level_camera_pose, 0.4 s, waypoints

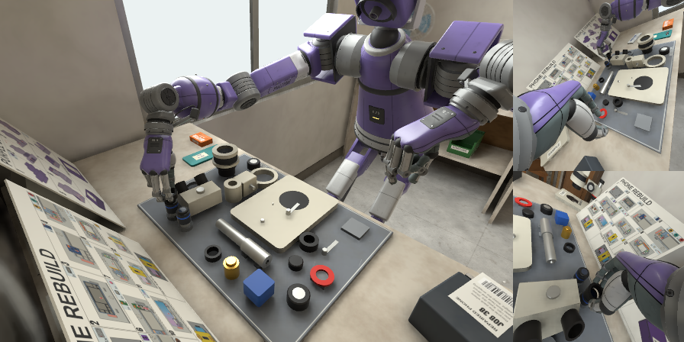R -220 425 554, 0 100 1, -2 1 -100, 30, tips 15 23 124, 24 69 125, 6 68 125, -10 42 56. L 266 298 425, 0 100 0, 100 0 6, 12, tips 15 -28 125, 15 -66 126, 7 -44 74, -10 -40 66. Base. Camera 514, -1 55 83, 100 1 0
R445606388500600501498501400030t500500500i500500500m500500500r500500500 L566575356500600500600500506012t500500500i500500500m500500500r500500500 B500500500

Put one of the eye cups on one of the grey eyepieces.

R445608388501600501498501400016t502517496i499491498m500493497r500499500
